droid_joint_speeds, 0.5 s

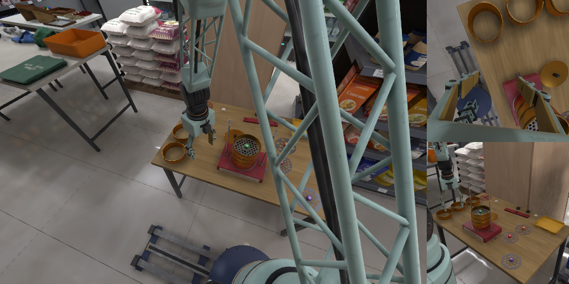R joints -45 38 121 -3 22 -16, 487 452 181, 0 -2 -100, 90 -44 1, 116. Torso joints 166. Base. Camera 51 235 854, 58 21 -79, 34 -94 0

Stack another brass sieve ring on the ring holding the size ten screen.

[-0.20, 0.28, -0.38, -0.02, 0.10, 0.21, 0.07, 0.000, 0.000, 0.000, 0.000]
